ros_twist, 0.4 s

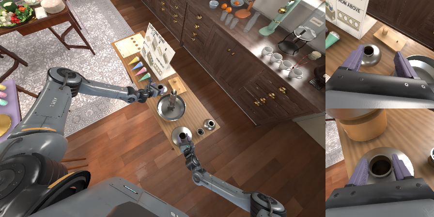R 377 -67 830, 71 50 -50, 58 -82 0, 57. L 617 246 964, 81 -13 -58, -16 -99 0, 74. Head 25 69. Camera 211 24 1697, 33 15 -93, 42 -91 0

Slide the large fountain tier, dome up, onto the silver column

right_twist: {linear: {x: 0.000, y: 0.000, z: 0.000}, angular: {x: 0.00, y: 0.00, z: 0.00}}
right_gripper: {position: 0.048}
left_twist: {linear: {x: 0.123, y: 0.058, z: -0.159}, angular: {x: -0.01, y: 0.00, z: 0.18}}
left_gripper: {position: 0.074}
head: {pan: 0.00, tilt: 0.00}
